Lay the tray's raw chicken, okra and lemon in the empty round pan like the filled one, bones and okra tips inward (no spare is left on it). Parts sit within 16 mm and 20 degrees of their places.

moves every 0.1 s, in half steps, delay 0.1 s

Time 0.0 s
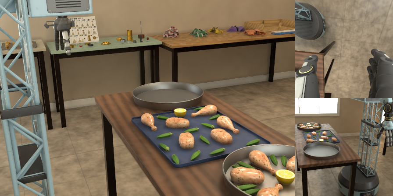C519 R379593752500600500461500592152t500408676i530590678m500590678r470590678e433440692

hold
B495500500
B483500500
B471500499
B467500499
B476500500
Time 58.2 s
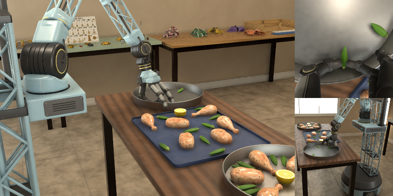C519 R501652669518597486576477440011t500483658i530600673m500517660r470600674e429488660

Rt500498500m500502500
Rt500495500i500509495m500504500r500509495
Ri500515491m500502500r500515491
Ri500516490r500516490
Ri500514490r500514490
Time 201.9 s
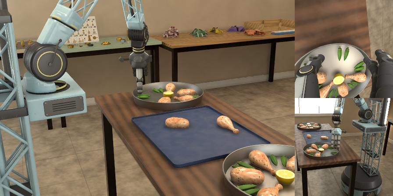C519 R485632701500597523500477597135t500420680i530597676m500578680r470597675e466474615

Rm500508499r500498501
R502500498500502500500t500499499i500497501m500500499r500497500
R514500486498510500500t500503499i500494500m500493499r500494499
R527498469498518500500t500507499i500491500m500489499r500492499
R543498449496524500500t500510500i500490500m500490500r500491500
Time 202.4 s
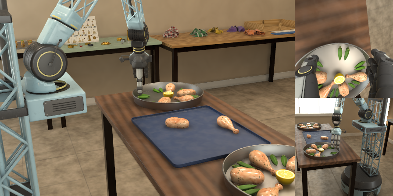C519 R486632700501598522503478597152t500410676i530589678m500585679r470588679e466474615

R554500435496524500500t500511500i500490500m500490500r500490500
R564502426496524502500t500509500i500490500m500489500r500489500
R570500420496524502500t500507500i500489500m500489500r500489500
R572500418496526500500t500506500i500489500m500489500r500489500
R572500418496524500500t500506500i500489500m500489500r500489500
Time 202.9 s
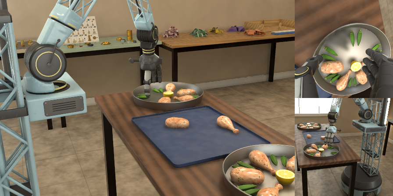C519 R501632683504598519525481595122t500424676i530572678m500569678r470572678e467471607

R570502418494524502500t500507499i500489500m500488500r500488500
R574502416494524502500t500508499i500489500m500488500r500488500
R572502418496524500500t500509499i500489500m500488500r500488500
R572500418496524500500t500509500i500489500m500488500r500488500
R572502418496524502500t500510500i500489500m500495500r500488500
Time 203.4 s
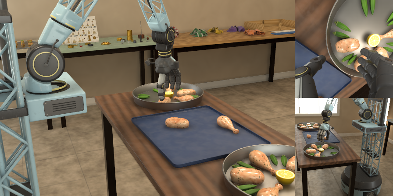C519 R519632663506599514544485589098t500432676i530558678m500554678r470557678e471471598

R572502420496524502500t500511500i500495500m500495500r500495500
R572502418496524502500t500511500i500495500r500495500
R572502418496524502500t500511500i500496500
R572502418496526502500t500510500
R572504418496526502500t500502500m500498500r500497500
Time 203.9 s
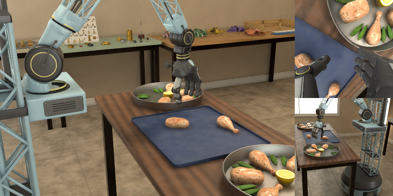C519 R540633639507599509565489575074t500447676i530546678m500544678r470545678e477474589

R572502418496524502500t500501500m500499500r500499500
R574504418496524502500t500502500
R572506418498524502500i500499500m500499500e531524467
R572506418498524502500t500506500i500497500m500498500r500498500e533526465
R570506420498524502500t500502500i500500499m500501500r500501500e533528471
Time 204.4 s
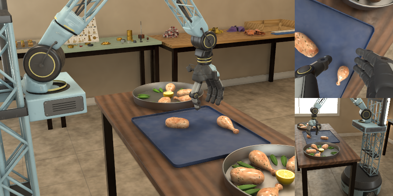C519 R558634620506600505579493561068t500451676i530544678m500543678r470543678e485479581

R564508428496524502500m500501500e530530479
R551510445496524502500i500501500e526526489
R537508459498522502500e520520498
R520504480500514502500
hold
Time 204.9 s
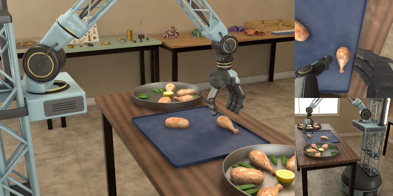C519 R575636601503600502592497540066t500454676i530544678m500543678r470543678e493486576

R498500500
hold
R498502500
R498518500
R496534500
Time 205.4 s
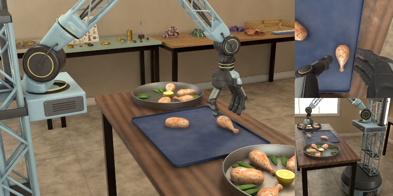C519 R576636600503600502593497538066t500454676i530543678m500543678r470543678e493487576

R496542498
R498538498
R498528500
R500518500t500502500i500498500m500498500r500498500
R500510500t500505500i500495500m500495500r500495500
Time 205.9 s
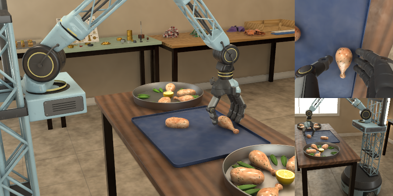C519 R575646599503600502593497538066t500454676i530543678m500543678r470543678e497492577

Rt500509500i500491500m500491500r500491500
R500502500t500511500i500489500m500489500r500489500
Rt500501500i500499500m500499500r500499500
Rt500504499i500498499m500498499r500498499
Rt500507498i500498499m500497499r500498499
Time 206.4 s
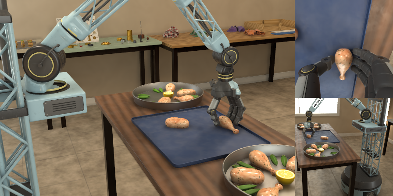C519 R575647599503600502593497538050t500462676i530534678m500535678r470534678e498492577

Rt500514497i500493499m500492499r500493499
Rt500512497i500494499
Rt500510498i500495499m500491498r500495499
Rt500509498i500496499m500487497r500496499
Ri500496499m500486497
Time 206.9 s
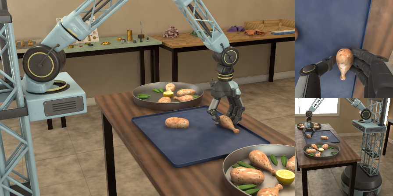C519 R575647599503600502593497538046t500467675i530530677m500537678r470529677e498492577

Rr500497500
Ri500497500
hold
R500498500
R500484500
R498464502
R492440506498494500500
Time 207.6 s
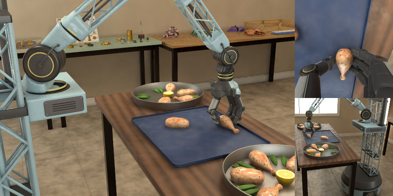C519 R575647599503600502593497538045t500467675i530528677m500536678r470527677e497492577

R482426516498486500500
R463432541500476500500
R443448561500468500500
R432470574500466500500
R426488582500464502500
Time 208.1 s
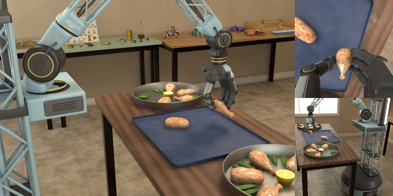C519 R568630607503600502585496552044t500467675i530528677m500535678r470527677e487481578

R424498582500464502500
R424500582500464500500
R424500582500466500500
R424500582500464502500
R426500580500464502500
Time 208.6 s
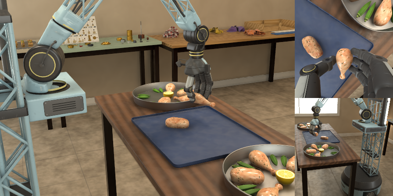C519 R550629627503600502566496575044t500467675i530528677m500535678r470527677e479474585

R426498580500464500500
R424498582500466500500e485494524
R424500582500466502500e487496524
R426500580502464502500e487498528
R426498582502464500500e487498532
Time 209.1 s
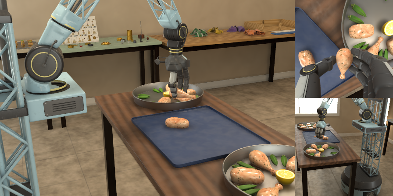C519 R527629650502600502535497594044t500467675i530528677m500535678r470527677e474472593

R424498582500464500500
R424500582500464502500
R424502580500466502500
R426504580500466500500
R428510578502464500500
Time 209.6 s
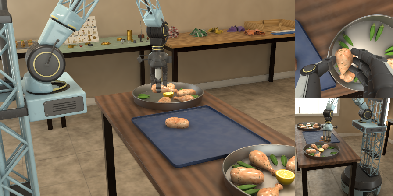C519 R507629672500600503502497600044t500467675i530528677m500535678r470527677e470472603

R436516572502464500500
R451522553500464500500
R467522537500466500500
R482514518502480502500
hold
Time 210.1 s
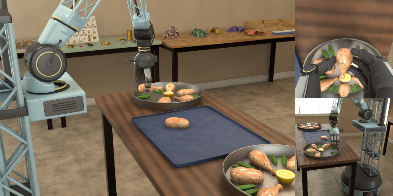C519 R492633688500600502472498596044t500467675i530528677m500535678r470527677e471476614

R500500498
R500500498500500500500
R500504500
R500518498500502500500
R500536496500506500500
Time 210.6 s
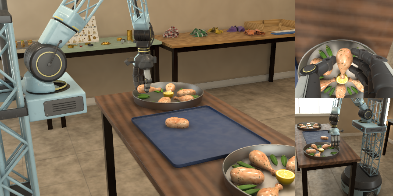C519 R491634689499600503467497594044t500467675i530528677m500535678r470527677e472477614

R500546496
R500542498500504498500
R500528498
R500516500t500507499m500491498
R500508498t500502500i500499500m500497500
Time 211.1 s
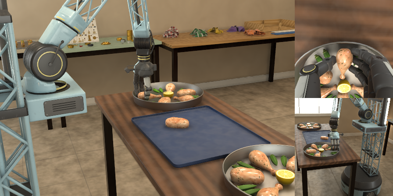C519 R491644688499600503470497595044t500467675i530528677m500535678r470526677e474482619

Rt500499500i500501500m500501500r500501500
R500500500
Rt500499500i500501500m500501500r500502500
Ri500501500m500501500r500502500
Rt500497500i500503500m500503500r500504500
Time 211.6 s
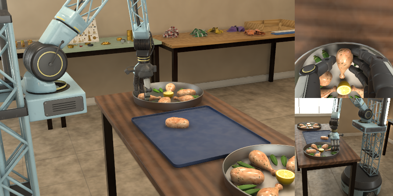C519 R491646689500600503470497595048t500465675i530529677m500536678r470527677e474483620

Ri500503500
Rt500497499m500502500
Ri500502500m500499500r500502500
Rt500499500i500503500r500504500
R500496500t500498501i500505501r500506501
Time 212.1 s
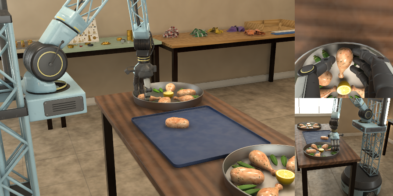C519 R491646689500600503470497595053t500462675i530533678m500539678r470532677e474482620

R502484498t500495501i500508501m500503500r500509501
R504466492t500492501i500510501m500507500r500510501
R509450474500506500500i500508500r500508500
R519444454500514502500
R530456429500518502500t500497500
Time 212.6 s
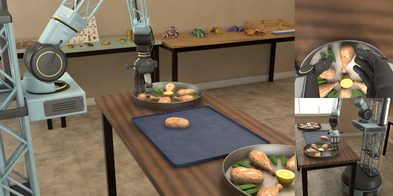C519 R492638685500600503473497596065t500455676i530543678m500544678r470543678e472478615

R540474407500518500500
R544490399500518500500
R544498397500518500500
R546500397498518500500
R546500397498518502500e507490440
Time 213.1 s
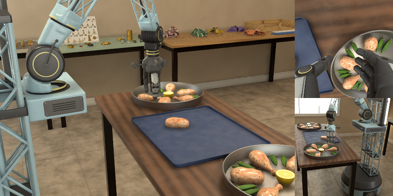C519 R503633660500600504490496599068t500454676i530545678m500545678r470544678e470470599

R546500399500518500500e507492438
R546500397500518500500
R544500397498518500500
R544500397498520500500
R544502397500518500500
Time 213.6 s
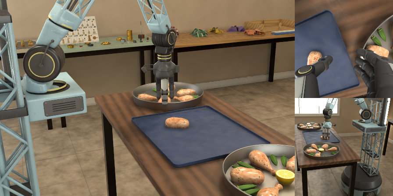C519 R516633633500600503507497600068t500454676i530545678m500545678r470544678e471468583

R544502397500518500500
R544506401498518500500
R540510411498518500500
R530514429498518500500
R521516449500518498500
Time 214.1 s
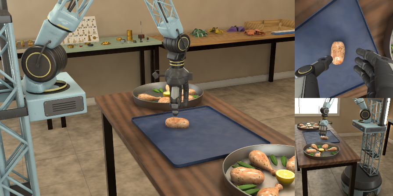C519 R527634607500600503524497597068t500454676i530545678m500545678r470544678e472469570

R511510476
R504504492498504500500
hold
hold
R500516502500498500500
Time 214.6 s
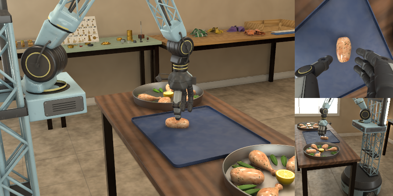C519 R529636602501600503530497595068t500454676i530545678m500545678r470544678e474470568

R500534502500496500500
R500544502500494500500
R500540500
R498528500
R500518502t500502500i500498500m500498500r500498500
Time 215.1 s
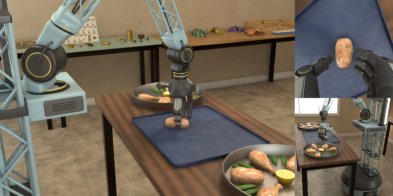C519 R529645602500600503527497596068t500454676i530545678m500545678r470544678e480475569

R500510500t500505500i500495500m500494500r500495500
Rt500509500i500491500m500491500r500492500
Rt500511500i500489500m500489500r500489500
R500500500t500503500i500499500m500499500r500499500
Rt500506499i500497499m500497499r500497500
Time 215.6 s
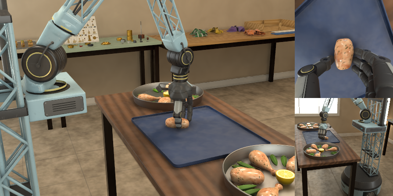C519 R529647603501600503527497596051t500461676i530537679m500536679r470536678e482476570

Rt500509498i500495499m500497499r500497500
Rt500510497i500493498m500494498r500495499
Rt500511498i500492499m500493499r500494499
Ri500491499
Rm500493499
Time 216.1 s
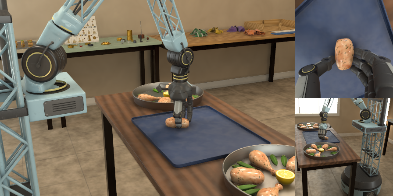C519 R529647603501600503527497596047t500465675i530537678m500535678r470531677e482476570

Rm500492499
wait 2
R500484500
R498464502
R496438510
R495424526500504500500
R487430556500508500500
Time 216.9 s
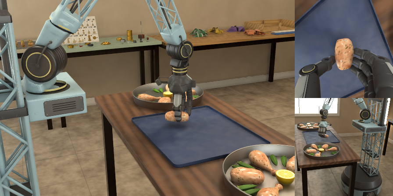C519 R529638604501600503528497596047t500465676i530536678m500534678r470530677e477472569

R480450585500510500500
R476474605498510502500
R475490611498510502500
R475498611500510500500
R475500611500510500500
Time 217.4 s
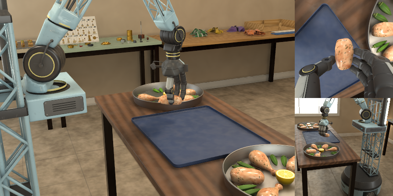C519 R523629628501600502537498593047t500465676i530536678m500534678r470530677e468467581

R475500611500510502500
R475500613502510502500t500508498m500494499
R475498611502510500500e501514558
R475498611500510500500e501516560
R475500611500512500500e500518564
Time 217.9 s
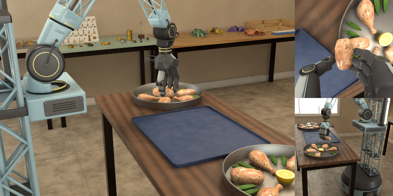C519 R517629655501600501545498589047t500465676i530536678m500534678r470530677e469470598

R475500611500510500500e498520564
R473498611502510500500
R475498611502510500500
R475500611500510500500
R475504611500510500500
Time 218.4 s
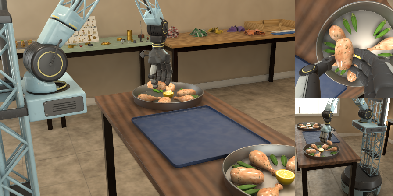C519 R509628688501600501554499584047t500465676i530536678m500534678r470530677e468475616

R475510607500510500500
R478516597500510500500
R484522574502510500500
R489524550502510500500
R493514524
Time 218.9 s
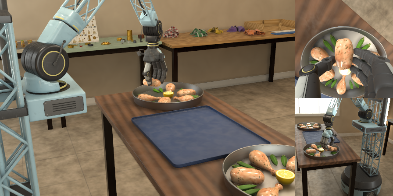C519 R503633713500600500562500578047t500465676i530536679m500534678r470530677e467485633

R498504508502502500500
hold
hold
hold
hold
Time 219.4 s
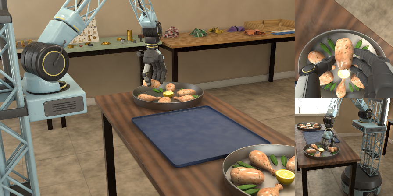C519 R503634715500600500564500577047t500465676i530536679m500534678r470530677e467487636

R498518498500506500500
R496538498500510500500
R496548498500510500500
R500540498500508500500
R500528500
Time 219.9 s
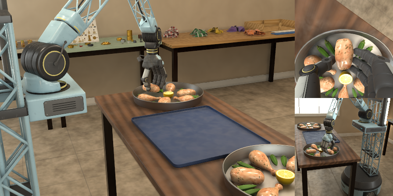C519 R502642714500600500568500573047t500465676i530536679m500534678r470530677e468490639

R500518500t500506499i500494499m500495499
R500508500t500502500i500498500m500498500
R500504498t500499500i500501500m500501500r500501500
hold
Rt500499500i500501500m500501500r500502500
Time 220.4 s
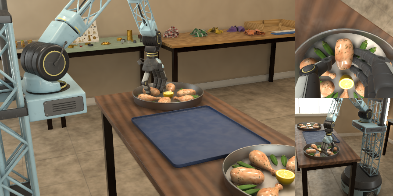C519 R502646714500600500569500572048t500463676i530537679m500535679r470530677e469492641

R500498500t500499500i500502500m500502500r500503500
Rt500497500i500503500m500503500r500504500
Ri500502500r500505501
Ri500500499r500504501
Rt500498500r500503501
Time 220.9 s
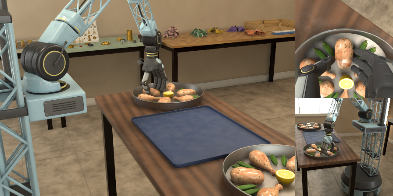C519 R502646714500600500569500572054t500461676i530539679m500538678r470536678e469492641

Rr500502500
R500496500t500498500i500501500r500502500
R500482498t500495500i500504500m500504500r500506500
R500462498500502500500t500492500i500508500m500508500r500508500
R502434494500508500500t500489500i500510500m500511500r500511500
R502416488500512500500t500488500i500512500m500512500r500512500
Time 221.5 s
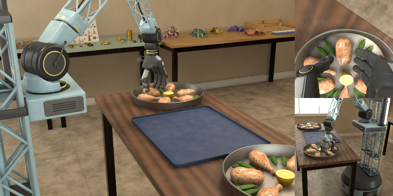C519 R502642714500600500569500572061t500457676i530541678m500541678r470541678e468490640

R507404472500514500500t500487500i500512500m500512499r500512500e475446449
R513406452498514500500t500487500i500512500m500512500r500512500e477444439
R520428427498516500500t500487500i500512500m500512500r500512500
R524454409500514502500t500489500i500511500m500511500r500511500
R529480395500514502500
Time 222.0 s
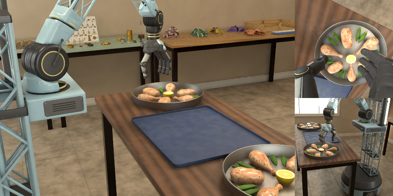C519 R505618702501600500579499561099t500438676i530560678m500560679r470560678e461476626

R531492389498514500500
R529500391498516500500m500501500
R529500391500516502500
R533500389500514502500
R531500389498514500500t500499500
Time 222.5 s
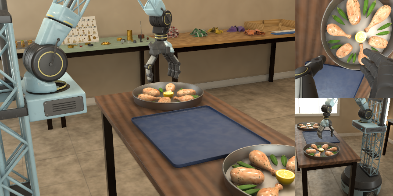C519 R514617673500600501587499550109t500433676i530565678m500565678r470565678e459468610

R529500391498514500500
R529500391498514500500
R531500391500516500500
R528500401500514500500
R522500419498514500500
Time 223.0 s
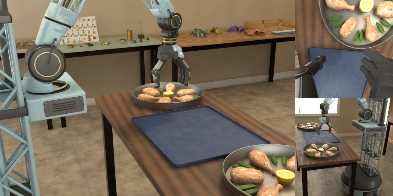C519 R522617644500600501593499538109t500433676i530565678m500565678r470565678e458463597

R517500442498514500500
R507500472
R502500492
hold
hold
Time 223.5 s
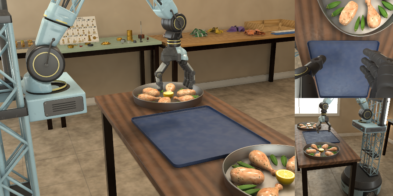C519 R525617633500600500595500531109t500433676i530565678m500565678r470565678e458462592

hold
hold
R500498500500502500500
hold
hold
hold
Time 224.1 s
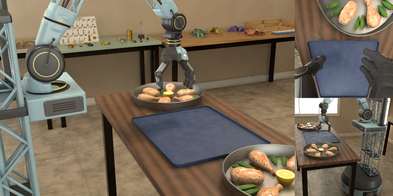C519 R525616633500600500595500530109t500433676i530565678m500565678r470565678e458462593

hold
hold
hold
hold
hold
